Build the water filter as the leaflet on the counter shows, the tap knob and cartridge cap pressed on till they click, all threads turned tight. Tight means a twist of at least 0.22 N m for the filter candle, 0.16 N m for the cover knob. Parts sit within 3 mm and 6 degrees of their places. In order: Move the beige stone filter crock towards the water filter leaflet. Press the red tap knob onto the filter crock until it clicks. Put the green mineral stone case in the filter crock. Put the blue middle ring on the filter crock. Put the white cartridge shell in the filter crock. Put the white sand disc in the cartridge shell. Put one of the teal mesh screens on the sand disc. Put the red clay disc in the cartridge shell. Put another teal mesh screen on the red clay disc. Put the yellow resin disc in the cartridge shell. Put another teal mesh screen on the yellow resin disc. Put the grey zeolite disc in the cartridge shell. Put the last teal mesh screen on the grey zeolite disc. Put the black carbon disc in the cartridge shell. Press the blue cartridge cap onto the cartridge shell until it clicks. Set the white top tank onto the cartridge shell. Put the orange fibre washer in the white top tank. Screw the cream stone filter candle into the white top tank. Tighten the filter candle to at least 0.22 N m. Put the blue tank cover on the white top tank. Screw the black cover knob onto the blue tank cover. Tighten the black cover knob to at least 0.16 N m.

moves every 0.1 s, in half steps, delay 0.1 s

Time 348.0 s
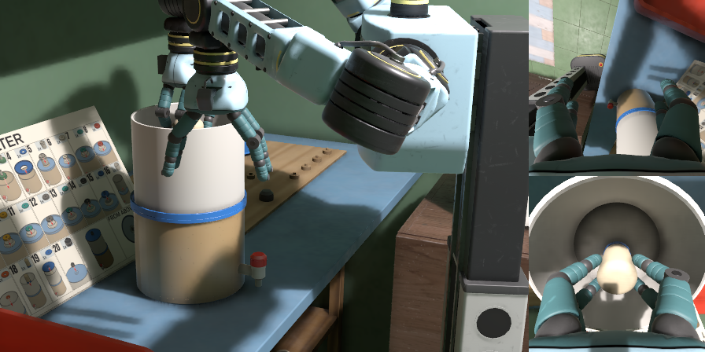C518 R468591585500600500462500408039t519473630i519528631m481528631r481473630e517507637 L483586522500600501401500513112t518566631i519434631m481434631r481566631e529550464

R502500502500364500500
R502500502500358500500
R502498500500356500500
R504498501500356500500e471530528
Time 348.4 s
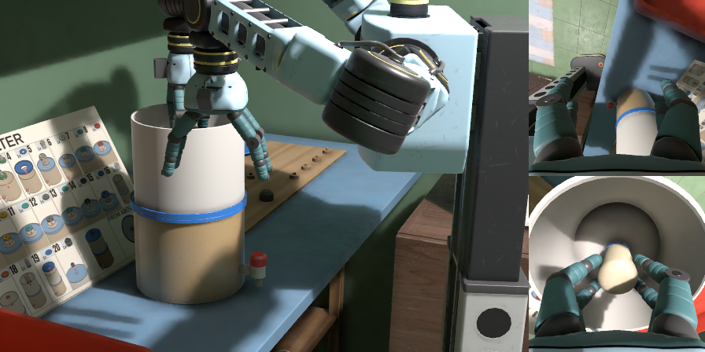C518 R468591585500600500534500406039t519473630i519528631m481528631r481472630e512511643 L483586522500600501401500513112t518566631i519434631m481434631r481566631e529550464

R504498501500358500500
R503500503500358500500
R503500503500358500500
R502500502500356500500
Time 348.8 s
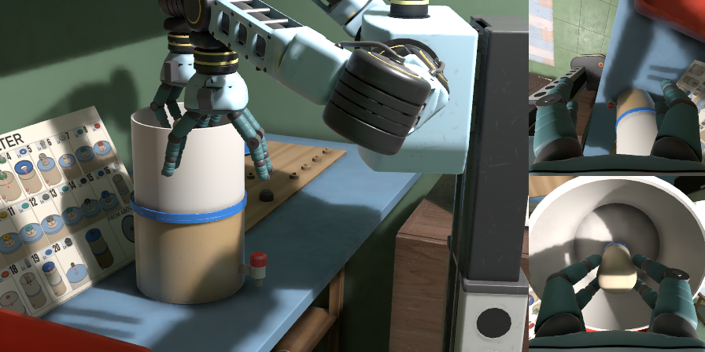C518 R468590585500600500591500458039t519473630i519528631m481528631r481472630e507515648 L483586522500600501401500513112t518566631i519434631m481434631r481566631e530550464

R502498502500356500500
R502498502500356500500e478532518
R504498501500356500500
R504500501500356500500
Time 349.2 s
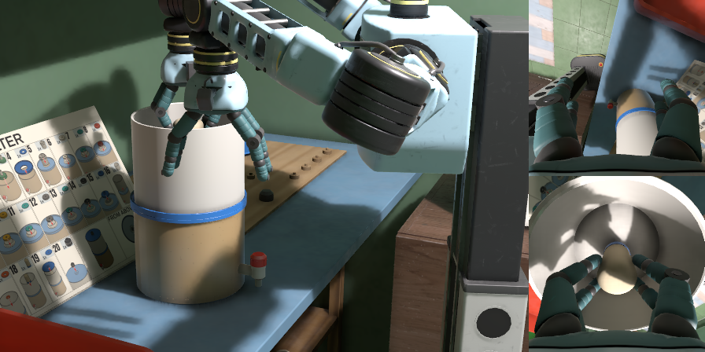C518 R468590585500600500593500536039t519473630i519528631m481528631r481472630e503521651 L483586522500600500401500513112t518566631i519434631m481434631r481566631e530550464

R503500503500356500500
R503500503498358500500
R503498503500358500500e484528509
R503498503500358500500
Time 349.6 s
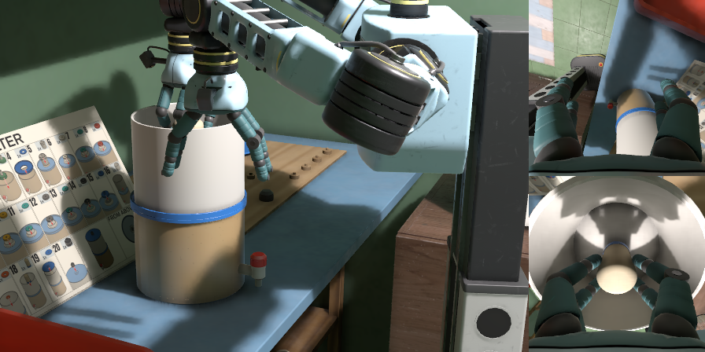C518 R468590585500600500539500592039t519473630i519528631m481528631r481472630e500526654 L483586522500600501401500513112t518566631i519434631m481434631r481566631e530550464

R504500501500356500500
R504500501500356498500
R502500502500356498500e489528504
R502498502500356500500
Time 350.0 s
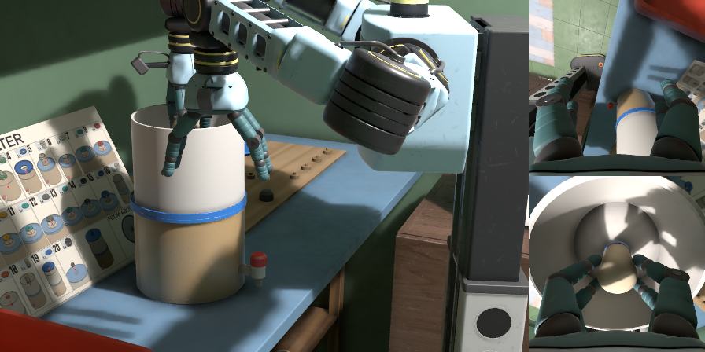C518 R468590585500600501462499592039t519473630i519528631m481528631r481472630e498531655 L483586522500600500401500513112t518566631i519434631m481434631r481566631e530550464

R502498502498356500500
R503498503500356500500
R503500503500364500500t500499500
R503500503500402500500
